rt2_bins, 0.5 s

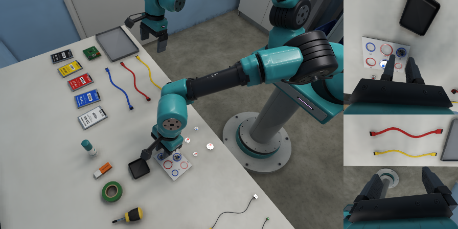R 662 -356 174, 18 3 -98, 16 -99 0, 94. L 840 13 43, 20 3 -98, 15 -99 0, 28. Camera 967 275 702, -29 -47 -83, -84 54 -1

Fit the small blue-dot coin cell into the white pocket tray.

0 128 128 128 128 128 128 1 51 115 129 128 130 128 179
